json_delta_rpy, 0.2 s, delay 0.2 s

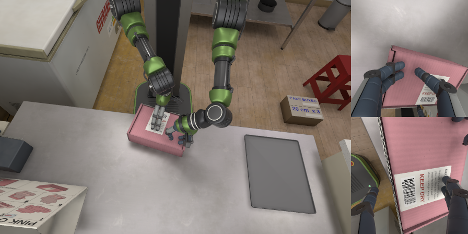R 484 -27 845, 30 -9 -95, 90 -29 32, 126, tips 0 -75 145, 12 75 146, -12 74 146. L 607 38 875, 0 -24 -97, -11 -96 24, 20, tips 0 19 145, 12 -18 146, -12 -18 146. Base. Camera 955 -34 1624, -51 8 -85, 2 100 8

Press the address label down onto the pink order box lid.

{"right": {"position": {"x": -0.1, "y": 0.2, "z": -0.8}}, "left": {"grip": 0.27, "index": {"index_x": 0.0, "index_y": -0.4, "index_z": 1.1}, "middle": {"middle_x": 0.0, "middle_y": 0.4, "middle_z": 1.0}}}
